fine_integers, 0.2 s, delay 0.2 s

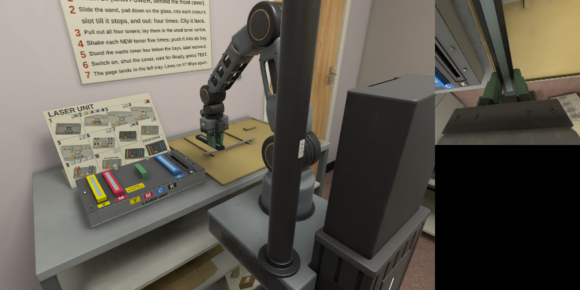R 411 -3 120, -1 -1 -100, 1 -100 1, 25. Base. Camera -308 491 495, 75 -52 -40, -59 -81 -4
41141,-275,12024,31347,191,-89,2498,0,0,0

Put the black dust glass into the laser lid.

42205,9686,11699,31416,191,0,1765,-2,0,3
